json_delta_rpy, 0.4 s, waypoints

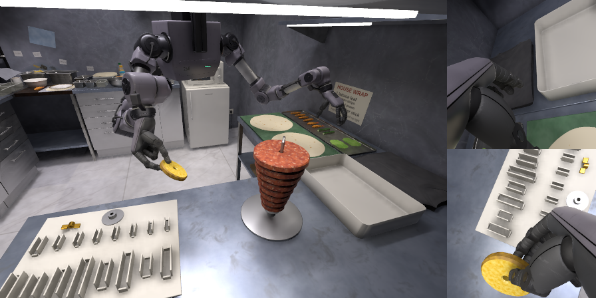R 537 -416 263, 67 39 -63, -24 -69 -68, 8, tips 15 34 124, 21 58 125, 5 57 125, -12 42 56, -28 39 51. L 592 425 207, 0 0 -100, -100 0 0, 96, tips 15 12 123, 26 -105 124, 5 -106 125, -16 -106 122, -40 -102 103. Base. Camera 1020 -592 590, -67 55 -50, 63 78 1

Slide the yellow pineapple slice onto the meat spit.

{"right": {"position": {"x": 73.9, "y": 126.2, "z": 47.9}, "rotation": {"roll": 21.3, "pitch": -6.0, "yaw": 6.2}, "grip": 0.00, "thumb": {"thumb_x": 1.9, "thumb_y": 17.1, "thumb_z": -5.8}, "index": {"index_x": -1.0, "index_y": -7.9, "index_z": -2.8}, "middle": {"middle_x": 0.0, "middle_y": -8.6, "middle_z": -4.0}, "ring": {"ring_x": 0.2, "ring_y": -0.8, "ring_z": 0.5}, "little": {"little_x": 0.3, "little_y": -0.3, "little_z": 0.8}}, "left": {"position": {"x": 0.1, "y": -0.2, "z": 0.0}, "rotation": {"roll": -0.1, "pitch": 0.0, "yaw": 0.0}}}
